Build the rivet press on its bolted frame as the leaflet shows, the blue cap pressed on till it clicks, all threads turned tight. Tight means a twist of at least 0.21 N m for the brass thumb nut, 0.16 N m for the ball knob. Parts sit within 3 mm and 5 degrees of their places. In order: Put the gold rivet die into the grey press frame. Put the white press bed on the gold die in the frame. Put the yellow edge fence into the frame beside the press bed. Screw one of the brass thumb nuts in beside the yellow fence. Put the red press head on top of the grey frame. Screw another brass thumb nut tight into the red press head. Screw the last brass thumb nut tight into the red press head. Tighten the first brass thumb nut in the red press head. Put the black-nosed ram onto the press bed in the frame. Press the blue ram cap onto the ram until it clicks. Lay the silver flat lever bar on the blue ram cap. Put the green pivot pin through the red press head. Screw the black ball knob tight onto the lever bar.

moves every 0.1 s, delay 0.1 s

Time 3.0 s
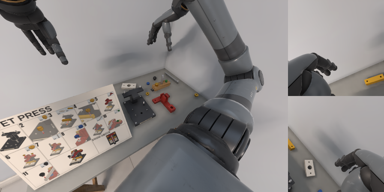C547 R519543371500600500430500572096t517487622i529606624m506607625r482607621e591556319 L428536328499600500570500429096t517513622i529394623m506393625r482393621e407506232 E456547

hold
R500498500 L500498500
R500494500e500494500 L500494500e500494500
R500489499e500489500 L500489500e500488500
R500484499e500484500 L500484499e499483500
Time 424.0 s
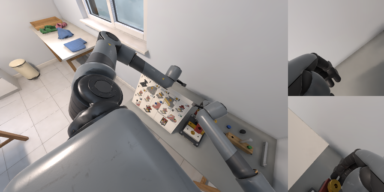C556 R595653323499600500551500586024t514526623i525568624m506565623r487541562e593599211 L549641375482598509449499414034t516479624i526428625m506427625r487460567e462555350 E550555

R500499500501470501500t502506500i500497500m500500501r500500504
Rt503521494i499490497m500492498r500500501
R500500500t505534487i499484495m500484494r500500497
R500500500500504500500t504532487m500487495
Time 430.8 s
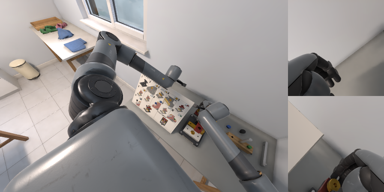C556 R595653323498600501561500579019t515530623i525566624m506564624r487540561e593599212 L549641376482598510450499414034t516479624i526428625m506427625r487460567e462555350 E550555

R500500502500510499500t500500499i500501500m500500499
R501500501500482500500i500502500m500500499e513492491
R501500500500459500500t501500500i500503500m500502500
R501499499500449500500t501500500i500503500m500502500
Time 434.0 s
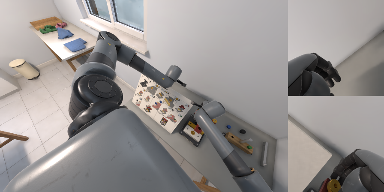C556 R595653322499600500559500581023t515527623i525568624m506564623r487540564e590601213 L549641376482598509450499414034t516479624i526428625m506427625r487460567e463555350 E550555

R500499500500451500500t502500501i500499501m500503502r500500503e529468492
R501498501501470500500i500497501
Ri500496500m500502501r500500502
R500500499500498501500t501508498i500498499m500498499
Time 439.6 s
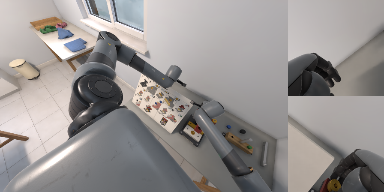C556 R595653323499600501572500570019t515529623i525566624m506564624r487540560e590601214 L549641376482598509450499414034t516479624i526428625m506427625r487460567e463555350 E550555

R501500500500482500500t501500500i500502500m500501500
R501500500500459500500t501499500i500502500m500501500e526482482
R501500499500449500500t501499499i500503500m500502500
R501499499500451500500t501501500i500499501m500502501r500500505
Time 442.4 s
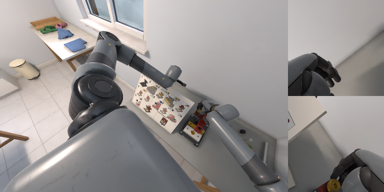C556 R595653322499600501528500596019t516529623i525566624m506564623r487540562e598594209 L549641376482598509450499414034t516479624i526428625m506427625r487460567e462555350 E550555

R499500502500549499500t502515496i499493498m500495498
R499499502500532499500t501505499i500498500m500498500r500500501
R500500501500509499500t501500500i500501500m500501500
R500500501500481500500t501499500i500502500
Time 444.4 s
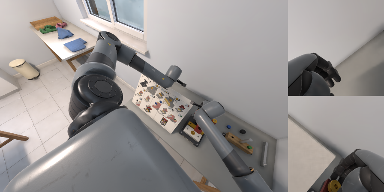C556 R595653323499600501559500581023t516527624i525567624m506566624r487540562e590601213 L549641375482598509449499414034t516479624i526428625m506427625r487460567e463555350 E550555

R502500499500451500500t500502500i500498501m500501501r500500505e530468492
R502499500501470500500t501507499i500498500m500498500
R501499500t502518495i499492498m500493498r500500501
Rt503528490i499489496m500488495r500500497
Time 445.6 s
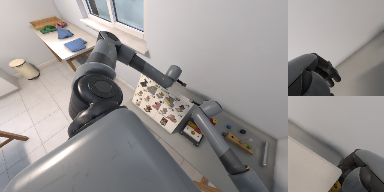C556 R595653322499600501574500567021t515528623i525566624m506565624r487540561e588602214 L549641375482598509450499414034t516479624i526428625m506427625r487460567e463555350 E550555

R500500500500459500500t501499500i500503500m500502500
R501500499500450500500t501499500i500503500m500502500
R502500498500452500500t501502500i500498501m500501501r500500505
R502499500500469501500t501507499i500497500m500498500r500500504e520475498
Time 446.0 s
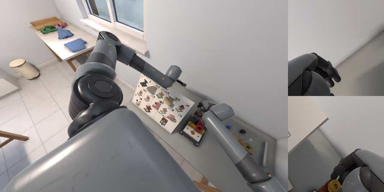C556 R595653323500600501525500597026t516526624i526569624m506567624r487540562e596596210 L549641376482598510449499414034t516479624i526428625m506427625r487460567e462555350 E550555

R501499500500489501500t502518495i499492498m500493498r500501501
Rt503528490i499488496m500488495r500500497
R499499500500504500500t503525491i499489496r500500497
R499499501500522500500t503522493i499489497m500492497r500500497
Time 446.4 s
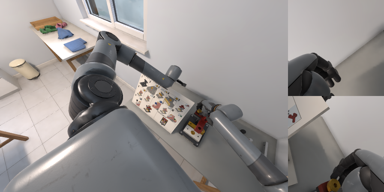C556 R595653322499600500508500600019t516530623i525566624m506564623r487540564e601590209 L549641375482598509450499414034t516479624i526428625m506427625r487460567e462555350 E550555

R499500502500541500500t504519494i499490497r500500497
R499499502500550500500t504518495i499491498m500494498
R499499502500548499500t503513497i500494499m500496499
R499499502501531499500t501505499i500498499m500499499r500500501
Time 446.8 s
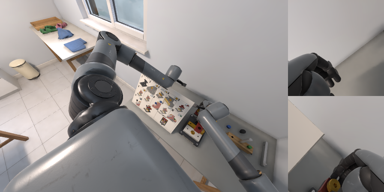C556 R595653323498600500561501579019t515529623i525566624m506563623r487540561e593599212 L549641376482598510450499414034t516479624i526428625m506427625r487460567e462555350 E550555

R499499501501509499500t500500499i500501500m500501500
R500500501500482500500t500500499i500502500e512492492
R500500500500460500500t501499500i500502500m500502500
R500499499500449500500t501499500i500503500m500502500
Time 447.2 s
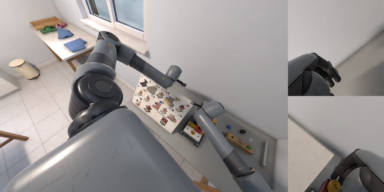C556 R595653323499600501559500581024t515526623i525567624m506565624r487540562e590601213 L549641375482598509450499414034t516479624i526428625m506427625r487460567e462555350 E550555

R501500499500451500500t502500501i500498501m500502501r500500505e529467492
R501499500501470500500t502507499i500497500m500498500
Rt503520494i499490497m500491497r500500502
Rt504532488i499485495m500485494r500500497
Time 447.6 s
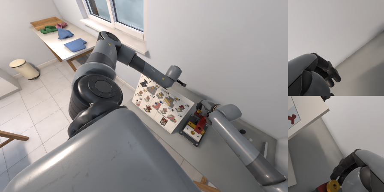C556 R595653322500600501508499600023t516527623i525566625m506566624r487540566e600591209 L549642375482598509450499414034t516479624i526428625m506427625r487460567e462555350 E550555

R500499500500504501500t504529489m500488495r500500497
R500499501499521500500t504527490i499487496r500500497
R499500501499540500500t504525491i499488496m500490496r500500497
R499500501500550500500t503522493i499489497m500491497
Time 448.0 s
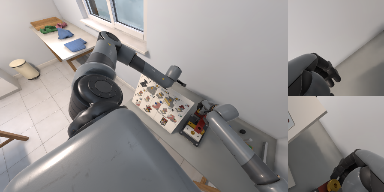C556 R595653322499600500528500596019t516529623i525566624m506564623r487540562e599593209 L549642376482598509450499414034t516479624i526428625m506427625r487460567e462555350 E550555

R499499501501548499500t502515496i499493498m500494498
R499499501500531499500t501505499i500498500m500498500r500500501
R500500501500509499500t501500500i500501500m500500499r500500502
R500500500500481500500t501499500m500501500e514492491
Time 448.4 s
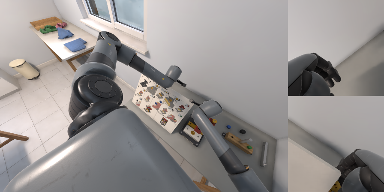C556 R595653322499600501574500567021t515528623i525566624m506565624r487540561e588603215 L549642375482598509450499414034t516479624i526428625m506427625r487460567e463555350 E550555

R500500500500459500500t501499500i500502500m500502500
R501500499500450500500t500499500i500503500m500502500
R502500499500451500500t500501500i500498500m500501500r500500505e529468492
R502499500501469500500t501507499m500498500r500500504
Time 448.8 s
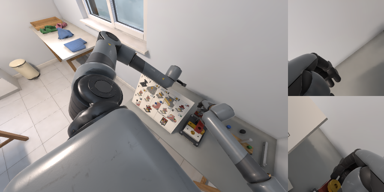C556 R595653323499600500525500597025t516526623i525568624m506567624r487540562e596596210 L549641376482598510449499414034t516479624i526428625m506427625r487460567e462555350 E550555

R501499500t502518495i499491498m500492498r500500501
Rt503530489i499487496m500487495r500500497
Rt503530488i499486495m500488495
Rt503527491i499487496r500500497
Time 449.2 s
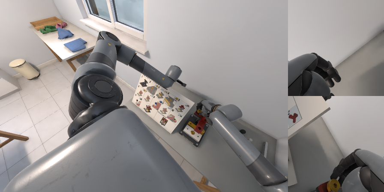C556 R595653322499600501508499600019t516529623i525566624m506563623r487540564e601590209 L549641376482598509450499414034t516479624i526428625m506427625r487460567e463555350 E550555

Rt503523492i499488496m500491496r500500497
R500499501500503500500t503520494i499490497m500493497
R499500501499521500500t503517495i499492498m500494498r500500497
R499500501499541500500t503514497i500494499m500496499
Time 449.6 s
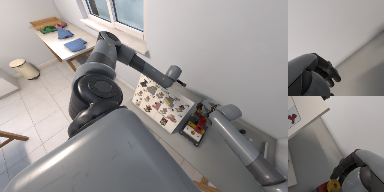C556 R595653322499600501513499599019t516529623i525565624m506563623r487540561e600591209 L549641376482598509450499414034t516479624i526428625m506427625r487460567e462555350 E550555

R499500501500550500500t503512497i500495499m500497499r500501497
R499500501501548499500t502509498i500496499m500497499r500501499
R499500501500531499500t500503499i500499499m500499499r500500501e482511516
R499500501500509499500t500499500i500501500m500500499
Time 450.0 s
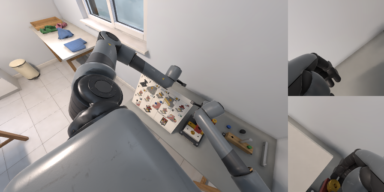C556 R595653323499600501571500570020t516529623i525566624m506564624r487541558e589602214 L549641376482598510450499414034t516479624i526428625m506427625r487460567e463555350 E550555

R500500501500482500500i500501500m500501500
R500500500500459500500t501499500i500502500m500502500e525482482
R501500499500449500500t500498500i500503500m500502500
R502500498500452500500t501501500i500498500m500501501r500500507
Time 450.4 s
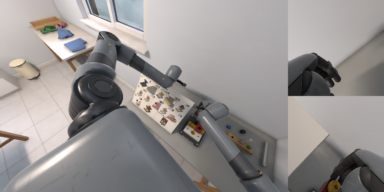C556 R595653323500600500542500591025t516526624i525567624m506566624r487540559e593599211 L549641376482598510450499414034t516479624i526428625m506427625r487460567e462555350 E550555

R501499499501470501500t501507499i500498500m500498500
R501499500t503520495i499491498m500492498r500500503
Rt504532488i499486495m500486494r500501498
R500500500500504500500t504531488i499486496r500500497
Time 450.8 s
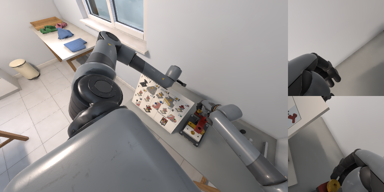C556 R595653322499600501507499600020t516528623i525566624m506564624r487540565e600591209 L549642375482598509450499414034t516479624i526428625m506427625r487460567e462555350 E550555

R499500501500522500500t504527490m500490496r500500497
R499500502499541500500t504524492i499488497m500491497r500500497
R499500502500550500500t504521493i499490497m500493497e472526514
R499500502500549499500t503515496i499493499m500495499
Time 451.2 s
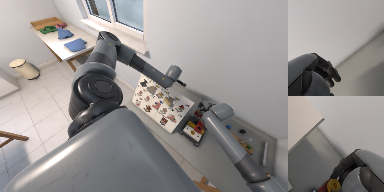C556 R595653323498600500546501589019t515530623i525566624m506563623r487541561e595597210 L549641376482598510450499414034t516479624i526428625m506427625r487460567e462555350 E550555

R499500502500531499500t501505499i500498500m500498500r500500501
R500500502500509499500t501500500i500501500m500501500
R500500501500482500500t501500499i500502499m500501499
R500500500500460500500t501500499i500503499m500502499r500500501e525483482
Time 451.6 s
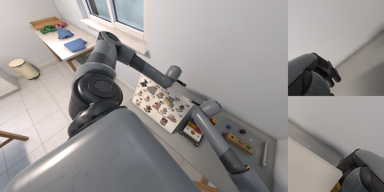C556 R595653323499600500571500571022t514527624i525566624m506565624r487541561e588602215 L549641375482598509450499414034t516479624i526428625m506427625r487460567e463555350 E550555

R501500499500449500500t500499500i500503500m500502500
R502500499500451500500t501500500i500499501m500502501r500500505
R501499500501470501500m500502501
R501499500501490501500i500496500
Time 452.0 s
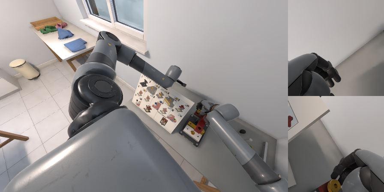C556 R595653323500600500511500599026t516526623i525568625m506567624r487540564e599593210 L549641376482598510449499414034t516479624i526428625m506427625r487460567e462555350 E550555

Rt501507499i500498499m500498499r500500501
R500499499500504500500t503520494i499493497m500491497r500500498
R499500500499522500500t504532488i499487495m500485494r500500497
R499500501500541500500t504533487i499484495m500486495
